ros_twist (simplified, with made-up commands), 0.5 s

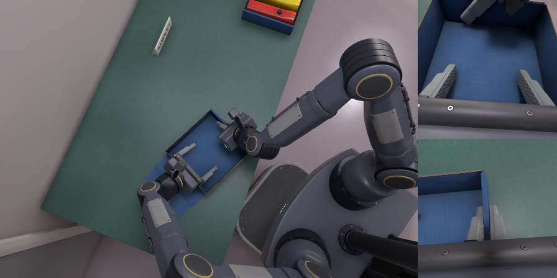R 500 -28 22, 65 -7 -76, -12 -99 -1, 7. L 475 101 17, -10 -81 -58, -99 12 0, 92. Base. Camera 375 175 972, 13 -14 -98, -77 -64 -1

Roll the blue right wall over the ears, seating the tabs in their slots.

right_twist: {linear: {x: 0.002, y: 0.004, z: 0.021}, angular: {x: -0.03, y: 0.01, z: 0.00}}
right_gripper: {position: 0.006}
left_twist: {linear: {x: 0.003, y: 0.004, z: 0.037}, angular: {x: -0.01, y: 0.00, z: 0.01}}
left_gripper: {position: 0.052}
cmd_vel: {linear: {x: 0.000, y: 0.000}, angular: {z: 0.000}}
